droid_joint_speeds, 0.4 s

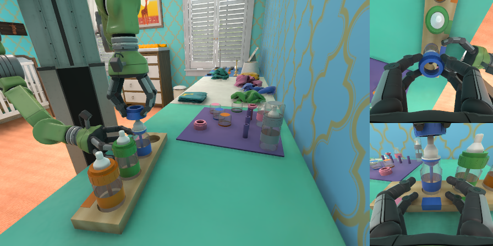R joints -34 -29 54 36 -63 37 126, 433 165 58, 51 85 -14, 86 -51 0, 61, tips 19 -39 147, 18 38 147, -18 39 146, -18 -38 147. L joints 1 -35 92 51 51 -135 115, 456 202 168, 3 -2 -100, -41 -91 0, 33, tips 19 25 145, 18 -25 146, -18 -27 146, -18 27 146. Torso joints 714. Base. Camera 925 160 322, -85 33 -40, 38 92 -5

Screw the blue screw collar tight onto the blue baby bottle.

[-0.07, 0.22, -0.11, -0.10, 0.10, -0.07, -0.03, 0.51, 0.000, 0.000, 0.000, 0.000, 0.000, 0.000, 0.000, 0.000, 0.000, 0.000, 0.000, 0.000, 0.13, -0.29, -0.32, 0.55, -0.20, 0.59, -0.47, 0.85, 0.000, 0.000, 0.000, 0.000, 0.000, 0.000, 0.000, 0.000, 0.000, 0.000, 0.000, 0.000, 0.000, 0.000, 0.000, 0.000]
